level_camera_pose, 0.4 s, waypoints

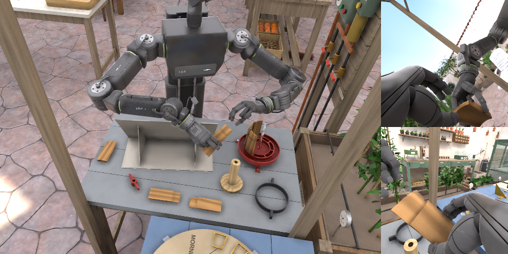R 115 792 749, 61 77 17, 45 -16 -88, 42, tips 13 13 104, 20 67 105, 6 67 105, -9 35 47, -18 35 43. L 188 727 798, -65 62 -44, 61 77 18, 29, tips 13 -19 105, 20 -60 106, 5 -60 106, -8 -34 55, -18 -33 50. Base. Camera 1837, 2 69 72, 100 -3 0
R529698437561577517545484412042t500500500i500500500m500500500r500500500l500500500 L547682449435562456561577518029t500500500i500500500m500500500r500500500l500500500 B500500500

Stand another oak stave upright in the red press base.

R529698437561577517545484412027t501520496i499491499m499489498 L539688444435563456561577520029r500500499l501500499
